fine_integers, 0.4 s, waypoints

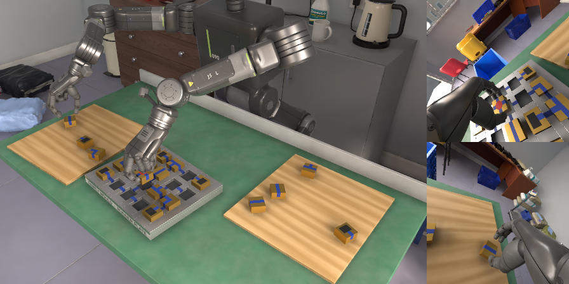R 599 -249 58, 1 0 -100, 89 -46 0, 38, tips 15 21 124, 23 73 125, 6 73 125, -9 40 66, -21 39 59. L 630 198 69, 0 0 -100, -100 3 0, 30, tips 15 -24 124, 24 -69 125, 7 -70 125, -10 -43 56, -22 -41 51. Base. Camera 1071 874 704, -59 -57 -57, -69 72 0
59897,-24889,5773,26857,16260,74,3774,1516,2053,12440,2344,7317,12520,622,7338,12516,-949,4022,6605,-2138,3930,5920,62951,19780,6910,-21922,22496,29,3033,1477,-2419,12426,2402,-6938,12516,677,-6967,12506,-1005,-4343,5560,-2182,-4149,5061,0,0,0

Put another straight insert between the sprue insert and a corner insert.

59845,-24764,4946,26793,16379,63,4504,1516,1653,12440,2344,7717,12520,622,7638,12516,-950,4025,6619,-2115,3920,5892,62901,19620,6208,-21914,22497,26,1543,1676,-4822,11725,2244,-5656,12143,616,-5875,12119,-1018,-4372,5537,-2128,-4109,5132,7,10,-1
